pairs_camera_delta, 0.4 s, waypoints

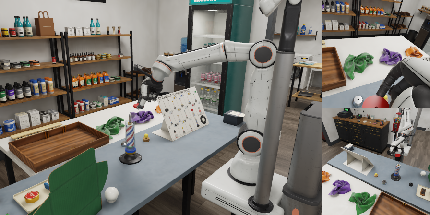R -118 -5 1315, -39 88 26, -7 -31 95, 33, tips 23 30 161, 22 103 162, 9 64 89, -14 61 79, -31 59 72. Base. Camera 714, 1 -95 -32

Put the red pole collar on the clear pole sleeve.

position x=-6 y=+24 z=-6 grip=-15 thumb thumb_x=+2 thumb_y=+13 thumb_z=-3 index index_x=+2 index_y=-12 index_z=-3 middle middle_x=+0 middle_y=+0 middle_z=+0 ring ring_x=+0 ring_y=+0 ring_z=+0 little little_x=+1 little_y=+0 little_z=+0 | base forward=+0 left=+0 turn_left=+0.0
